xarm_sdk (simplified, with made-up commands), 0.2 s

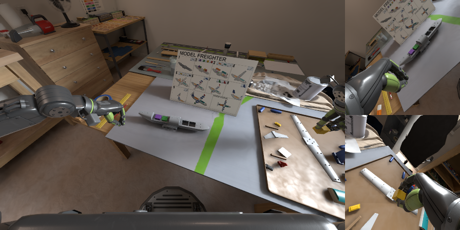R 376 -642 135, 0 -1 -100, -8 -100 1, 23, tips 15 28 124, 24 66 125, 6 66 125, -10 42 56, -22 41 51. L 394 221 142, 0 -1 -100, -84 54 -1, 0, tips 15 -41 124, 24 -49 125, 6 -50 125, -10 -41 61, -21 -40 55. Base. Head 0 49. Camera 98 -1 535, 65 0 -76, 0 -100 0
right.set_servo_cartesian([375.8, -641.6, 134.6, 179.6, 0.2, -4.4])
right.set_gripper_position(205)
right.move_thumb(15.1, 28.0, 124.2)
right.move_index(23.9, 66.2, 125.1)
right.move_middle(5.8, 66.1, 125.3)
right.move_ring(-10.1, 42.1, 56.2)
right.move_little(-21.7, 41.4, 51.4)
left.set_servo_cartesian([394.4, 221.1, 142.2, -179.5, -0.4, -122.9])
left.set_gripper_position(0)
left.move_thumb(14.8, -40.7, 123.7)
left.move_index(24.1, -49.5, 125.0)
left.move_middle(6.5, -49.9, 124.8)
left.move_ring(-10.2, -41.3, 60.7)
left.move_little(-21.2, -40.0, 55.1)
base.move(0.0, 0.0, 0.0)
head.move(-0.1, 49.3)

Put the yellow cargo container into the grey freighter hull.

right.set_servo_cartesian([385.8, -576.1, 133.5, 180.1, 0.7, 5.1])
right.set_gripper_position(74)
right.move_thumb(16.1, 41.5, 120.7)
right.move_index(22.4, 59.5, 123.3)
right.move_middle(6.2, 58.6, 122.2)
right.move_ring(-10.2, 42.3, 55.8)
right.move_little(-21.1, 40.8, 51.9)
left.set_servo_cartesian([394.6, 220.9, 142.2, -179.5, -0.5, -122.9])
left.move_thumb(15.0, -44.3, 122.5)
left.move_index(22.7, -47.2, 124.4)
left.move_middle(6.3, -48.3, 124.1)
left.move_ring(-10.4, -41.6, 60.7)
left.move_little(-21.0, -39.5, 55.1)
base.move(-0.1, 0.1, 0.0)
